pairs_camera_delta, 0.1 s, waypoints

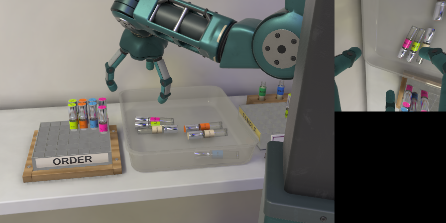R -56 -65 880, -9 69 72, -26 68 -69, 109, tips 0 -63 152, 54 31 153, -54 31 153. Base. Camera 427, 1 -90 -43

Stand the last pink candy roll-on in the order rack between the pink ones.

position x=+25 y=+13 z=+26 rotation rx=-3.7 ry=-1.7 rz=-7.1 grip=+1 thumb thumb_x=+0 thumb_y=+0 thumb_z=+0 index index_x=+0 index_y=-1 index_z=+0 middle middle_x=-1 middle_y=+0 middle_z=+0 | base forward=+0 left=+0 turn_left=+0.0
